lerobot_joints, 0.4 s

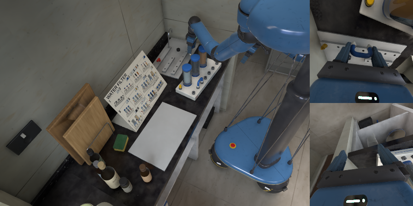R joints -26 -17 127 0 -92 0, 355 -82 868, 27 13 -95, -43 90 0, 94. L joints -6 30 70 -4 -95 41, 630 172 870, 8 6 -99, -58 82 0, 61. Torso joints 705. Base. Camera -513 856 1988, 59 -17 -79, -44 -89 -13
{"right_j1.pos": -25.9, "right_j2.pos": -17.4, "right_j3.pos": 126.6, "right_j4.pos": -0.1, "right_j5.pos": -91.8, "right_j6.pos": 0.1, "right_grip.pos": 100, "left_j1.pos": -6.1, "left_j2.pos": 30.3, "left_j3.pos": 69.5, "left_j4.pos": -4.0, "left_j5.pos": -95.3, "left_j6.pos": 40.8, "left_grip.pos": 65, "t1.pos": 704.9, "forward.pos": 0.0, "left.pos": 0.0, "turn_left.pos": 0.0}

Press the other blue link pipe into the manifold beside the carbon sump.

{"right_j1.pos": -25.9, "right_j2.pos": -17.4, "right_j3.pos": 126.6, "right_j4.pos": -0.1, "right_j5.pos": -91.8, "right_j6.pos": 0.2, "right_grip.pos": 100, "left_j1.pos": -15.7, "left_j2.pos": 24.4, "left_j3.pos": 83.3, "left_j4.pos": -4.3, "left_j5.pos": -103.9, "left_j6.pos": 48.0, "left_grip.pos": 54, "t1.pos": 704.9, "forward.pos": 0.0, "left.pos": 0.1, "turn_left.pos": 0.0}
